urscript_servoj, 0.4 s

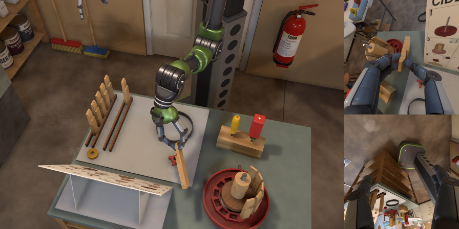R joints 40 0 114 36 -102 144, 389 -379 231, -19 25 -95, -96 -27 12, 126, tips 0 -75 146, 12 74 147, -12 74 147. L joints 31 7 111 2 -88 95, 476 552 283, -2 70 -71, 73 -48 -49, 6, tips 0 13 145, 12 -10 147, -12 -11 147. Torso joints 837. Base. Camera 802 1046 1233, -32 -51 -80, -85 52 0
servoj([0.6911, 0.0003, 1.9983, 0.6356, -1.7866, 2.5078]) # right
rq_move(0) # right
set_thumb([0.000, -0.075, 0.146]) # right
set_index([0.012, 0.074, 0.147]) # right
set_middle([-0.012, 0.074, 0.147]) # right
servoj([0.5432, 0.1261, 1.9308, 0.0391, -1.5281, 1.6664]) # left
rq_move(243) # left
set_thumb([0.000, 0.013, 0.145]) # left
set_index([0.012, -0.010, 0.147]) # left
set_middle([-0.012, -0.011, 0.147]) # left
set_torso([0.837])
set_base([0.000, 0.000, 0.0000])

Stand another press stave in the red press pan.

servoj([0.6912, -0.0005, 1.9995, 0.6353, -1.7870, 2.5076]) # right
servoj([0.7523, 0.3376, 1.6985, 0.1536, -1.4756, 2.1085]) # left
rq_move(255) # left
set_thumb([0.000, 0.001, 0.140]) # left
set_index([0.012, 0.000, 0.143]) # left
set_middle([-0.012, -0.001, 0.143]) # left
set_base([0.000, 0.000, 0.0002])
